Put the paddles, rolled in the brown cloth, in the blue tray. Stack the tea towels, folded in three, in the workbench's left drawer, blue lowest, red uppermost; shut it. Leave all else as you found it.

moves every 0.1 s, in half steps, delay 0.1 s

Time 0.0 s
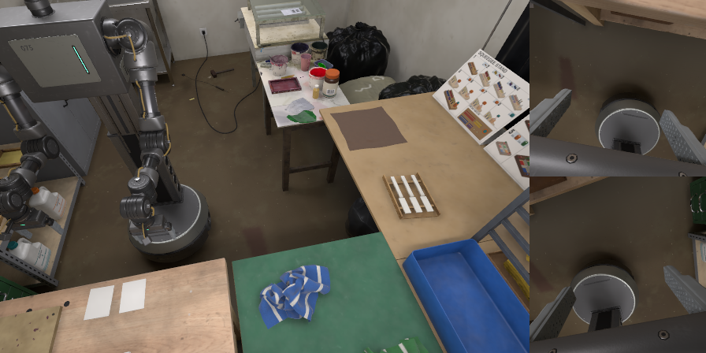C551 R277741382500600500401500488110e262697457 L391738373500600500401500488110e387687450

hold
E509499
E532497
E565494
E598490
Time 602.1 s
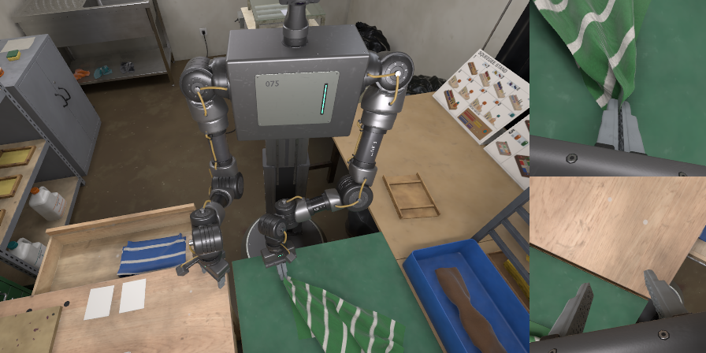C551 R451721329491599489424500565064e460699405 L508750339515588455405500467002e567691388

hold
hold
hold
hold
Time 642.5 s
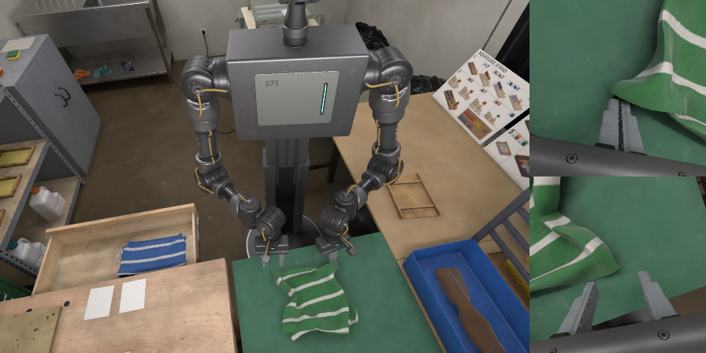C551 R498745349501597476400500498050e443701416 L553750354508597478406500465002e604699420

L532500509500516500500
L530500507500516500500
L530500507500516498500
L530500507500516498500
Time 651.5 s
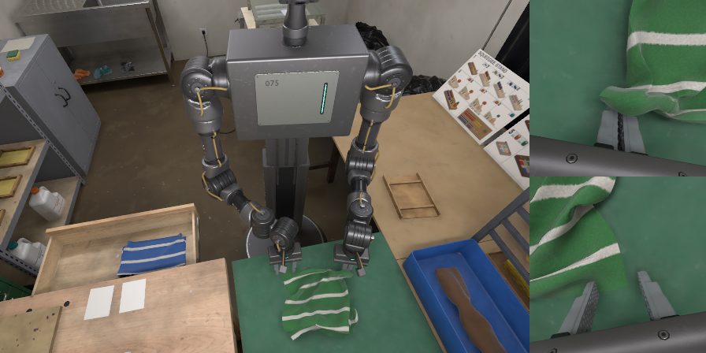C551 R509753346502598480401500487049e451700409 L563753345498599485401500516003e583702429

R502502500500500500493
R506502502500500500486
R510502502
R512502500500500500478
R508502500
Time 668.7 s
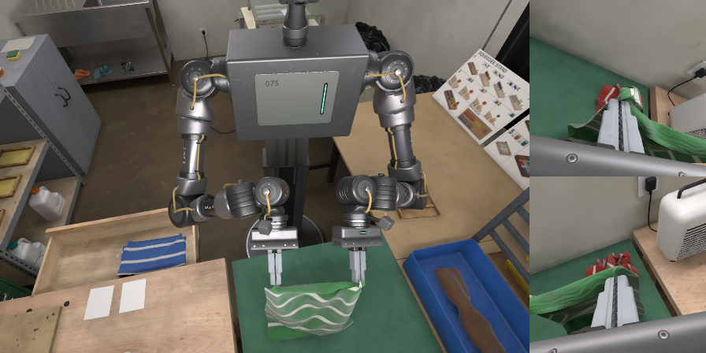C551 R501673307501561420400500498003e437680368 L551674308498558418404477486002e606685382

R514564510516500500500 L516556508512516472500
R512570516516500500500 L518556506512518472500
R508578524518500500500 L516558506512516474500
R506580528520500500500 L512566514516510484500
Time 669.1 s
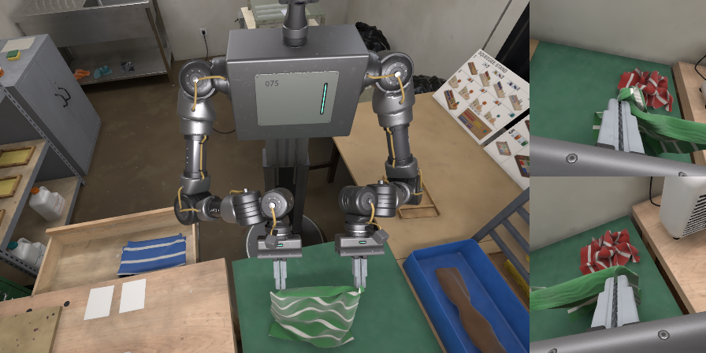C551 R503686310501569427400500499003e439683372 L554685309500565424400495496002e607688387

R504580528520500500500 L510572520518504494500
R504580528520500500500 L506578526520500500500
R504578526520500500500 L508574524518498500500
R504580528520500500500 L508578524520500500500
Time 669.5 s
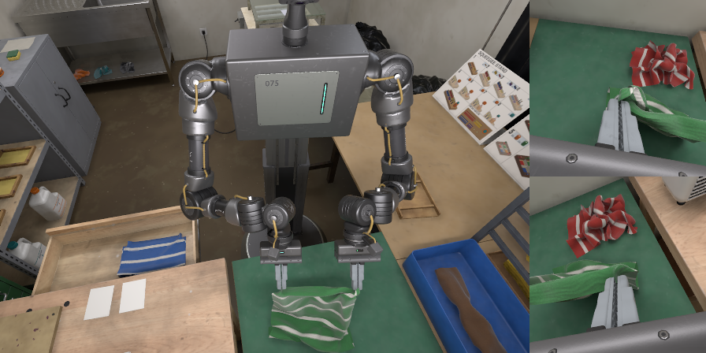C551 R504704316501579439400500499002e440688380 L556701313501574433400500499002e606692395

R504576528520500498500 L508576524520500500500
R501568532518498500500 L506576524520500500500
R497558536514500500500 L506572526518500500500
R497554538514500500500 L501564530518500500500
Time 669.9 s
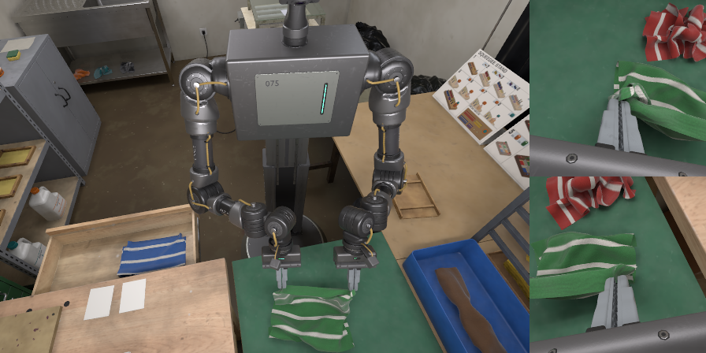C551 R505719322501587450400500498002e443693389 L557717318501584445400500499002e602696404

R497554538514500500500 L501554532516500500500
R497554538514500500500 L499550534514500500500
R497554538514500500500 L501548536514500498500
R497552536516500500500 L501546536514500498500
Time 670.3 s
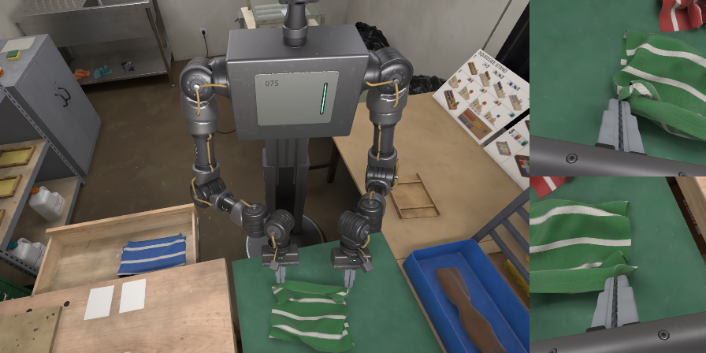C551 R504733331500592461400500498002e444697399 L557731326501590456400500499002e597699413

R497552536514500500500 L499548534516500500500
R495544536512500500500 L499548534516500500500
R493536536510500500500 L497546536514500500500
R493530536508500500500 L497536534510500500500
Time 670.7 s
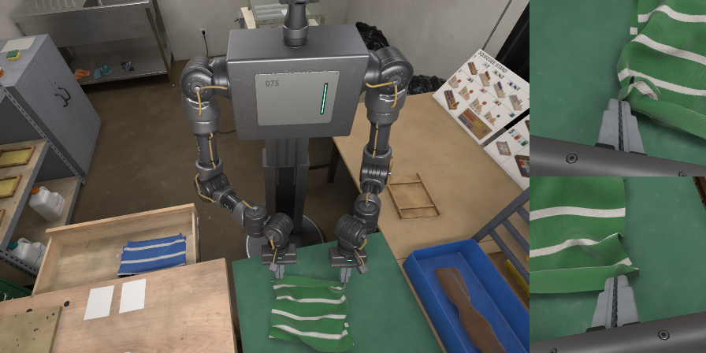C551 R503742338500595470400500498002e445699404 L557740333501594466400500499002e594700417

R493530534508500500500 L499528534510500500500
R495530534508500500500 L499524534508500500500
R495528532506500500500 L497522534508500500500
R496518520504500500500 L497522534508500500500
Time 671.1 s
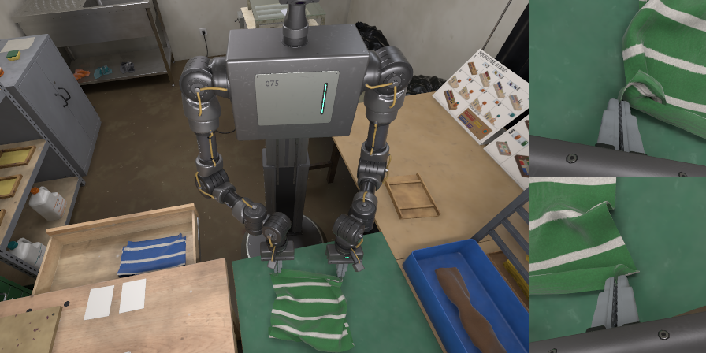C551 R502749346500597475400500498002e444700411 L557747341500596473400500499002e593701423

L497522532508500500500
L498514520
L500504506
hold
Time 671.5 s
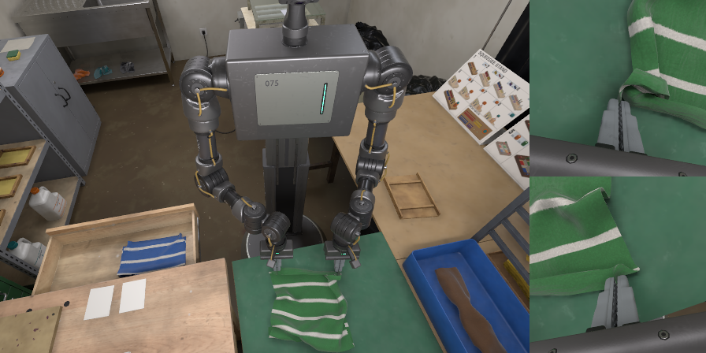C551 R502750347500597476400500498003e444700412 L556750346500597476400500499002e592701426

hold
hold
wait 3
L502500500500500500510
L502500500500500500520
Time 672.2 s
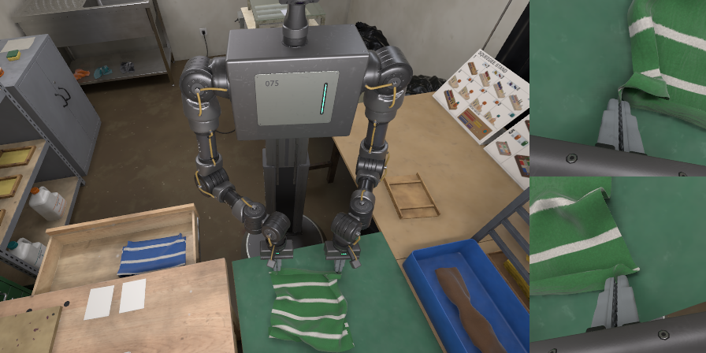C551 R502750347500597476400500498003e444700412 L557750346500597476400500499002e592701426

L504500502
L504500502500500500512
L504496500
L506490500500500500509
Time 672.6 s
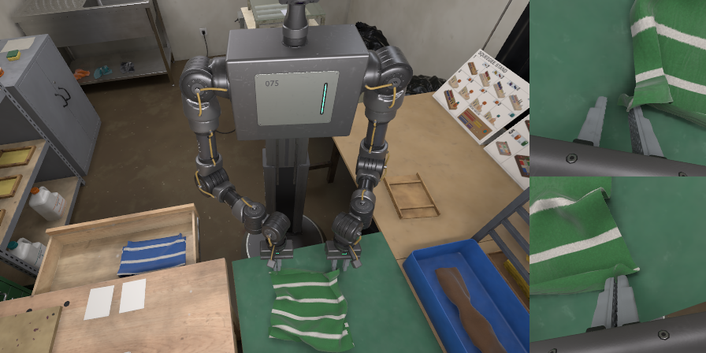C551 R502750347500597476400500498002e444700412 L557750346500597476400500499031e592701427

L504488502
L504488502500502498507
L504484498502514498500
L506478494504528500507
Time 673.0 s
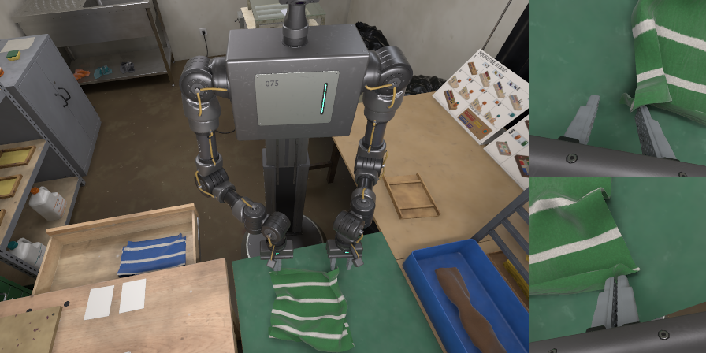C551 R502750347500597476400500498002e444700412 L559747346500597476400501501047e588701428

L504476496504534500500
L504476496502534498506
L506476496502534498500
L506480496504530498500
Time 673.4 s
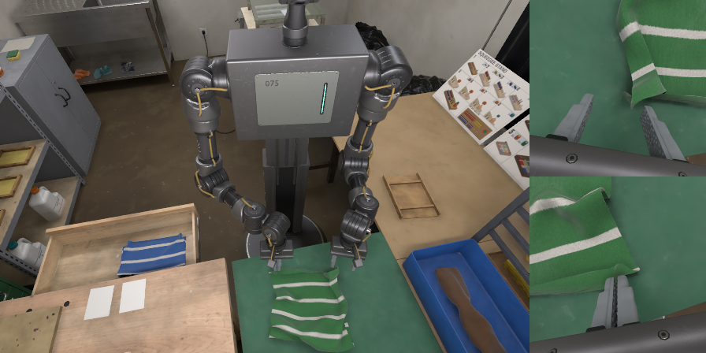C551 R502750347500597476400500498003e444700412 L559743345495598479403500523060e575701430

L504486498504520498500e472496494
Le512502502
L502500500500500500500e530504509
Le530504507
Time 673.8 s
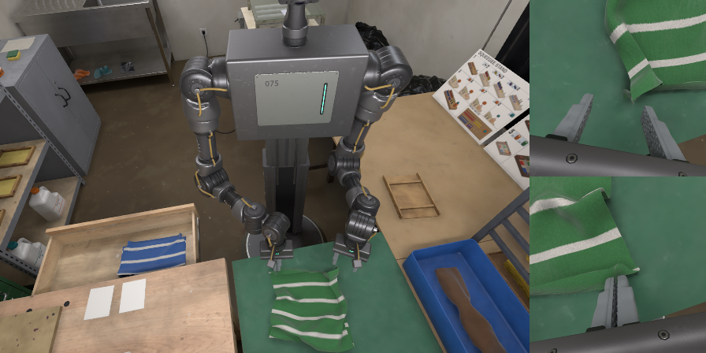C551 R502750347500597476400500498003e444700412 L560740345493598482407500537060e568701429

Le530504505
L500500500500506498503
L498498496500520498500
L496498492502530498506
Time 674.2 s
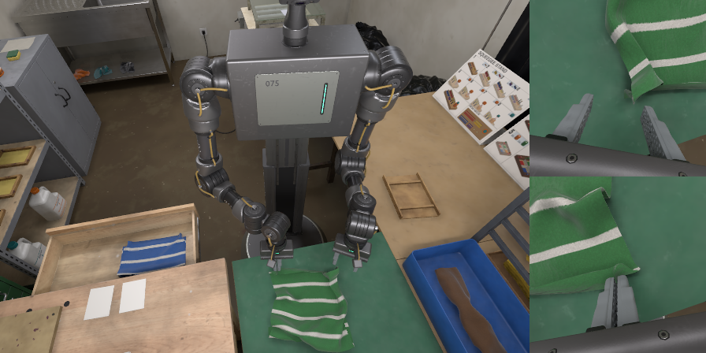C551 R502750347500597476400500498003e444700412 L560740345493598482408500538060e574701430

L496498490502534498500
L498498490502536498503
L498498490502536498500e484496482
L500498492502536498503e494498482
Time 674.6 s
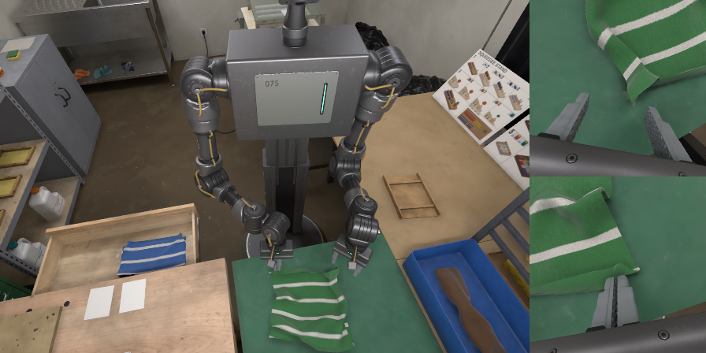C551 R502750347500597476400500498003e444700412 L560739342489598486422501563069e567700425

L500498492502536496500e498498482
L498498492502534496500e498498480
L498498490502534498500e500498480
L498498490502536498505e502500480
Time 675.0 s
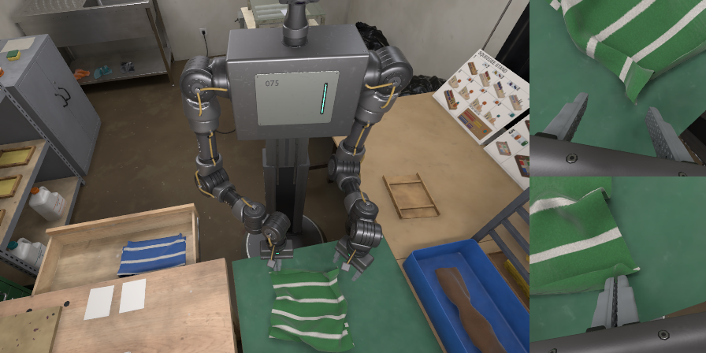C551 R502750347500597476400500498003e444700412 L560739341489599490439501579072e566700422

L500498492502536498500e504500480
L500498492502536498503e504498480
L500496490502534496500e498496480
L500498492500528496500e496496484
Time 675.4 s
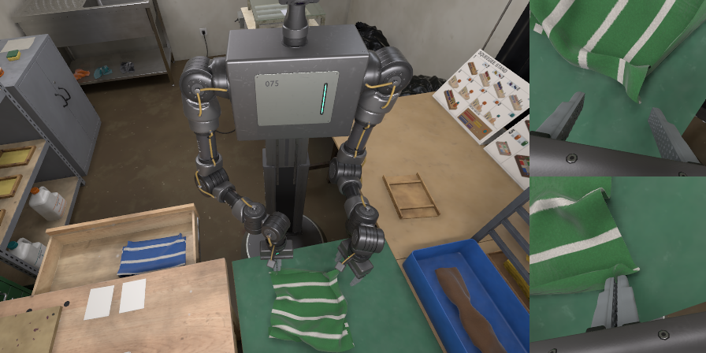C551 R502750347500597476400500498003e444700412 L559739339488599495463500593080e567700418

L498500496500516500500e496498492
hold
L500498500500500500500
hold
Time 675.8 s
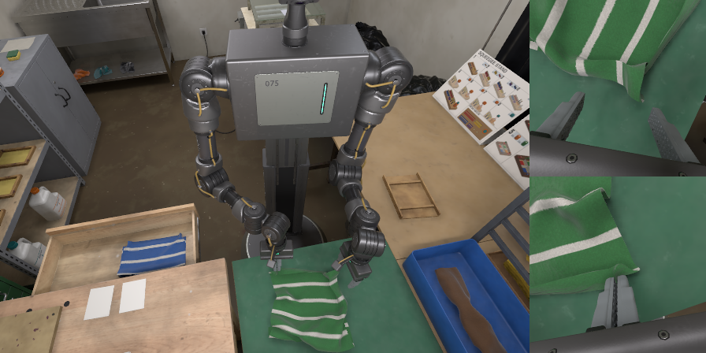C551 R502750347500597476400500498003e444700412 L559739338488599497476500597080e566699415

L502500500
hold
Le516504500
L498500502500500500488
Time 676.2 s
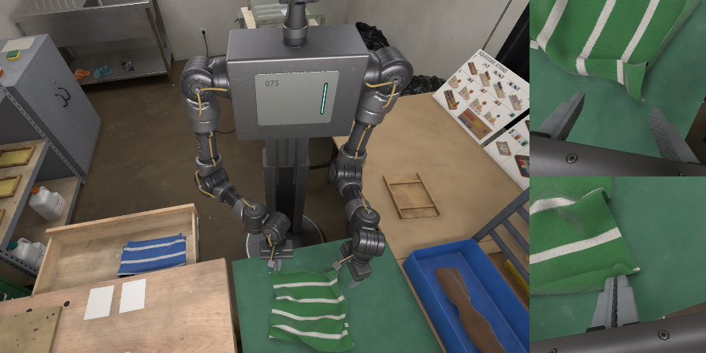C551 R502750347500597476400500498003e444700412 L559739338488599497476500597080e566699415

L494498510500498502500e512502510
L488496518500494504475
L486496520498494504500
L486500518498494502489
